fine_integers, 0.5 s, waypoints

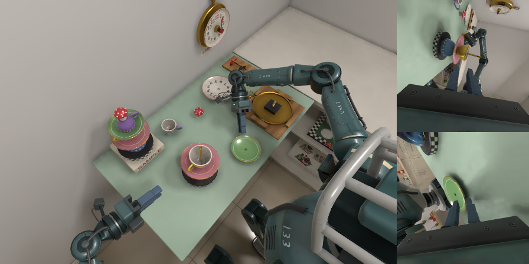R 412 -241 833, -61 48 -62, 49 -38 -78, 18. L 433 178 962, -4 -97 -26, -1 -26 97, 18. Base. Camera 229 232 1608, 34 -38 -86, -73 -68 1
41177,-24087,83300,-20559,-10056,4775,1785,43285,17799,96233,18293,-393,-245,1836,0,0,0

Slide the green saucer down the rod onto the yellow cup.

39547,-23050,81963,-20567,-10046,4756,1731,43280,17775,96202,18294,-392,-246,1836,14,-14,3
